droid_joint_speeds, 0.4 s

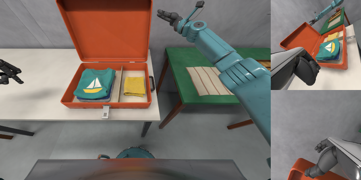R joints 86 24 -59 46 138 -20 40, 804 -134 337, 31 91 26, 93 -22 -30, 72, tips 15 4 125, 21 90 125, 4 91 125. L joints 103 103 -83 101 126 -66 -51, 414 472 215, 12 -12 -98, -71 68 -17, 0, tips 21 -45 81, 17 -48 125, 6 -43 75. Torso joints 228. Base. Head 0 54. Camera 174 0 491, 58 0 -81, 0 -100 0

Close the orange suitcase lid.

[0.02, -0.08, -0.07, 0.04, -0.06, 0.12, 0.09, 0.25, 0.000, 0.000, 0.000, 0.000, 0.000, 0.000, 0.000, 0.000, 0.000, 0.00, 0.00, 0.00, 0.00, 0.00, 0.00, 0.00, 1.00, 0.000, 0.000, 0.000, 0.000, 0.000, 0.000, 0.000, 0.000, 0.000, 0.000, 0.000, 0.000, 0.000, 0.00, 0.00]
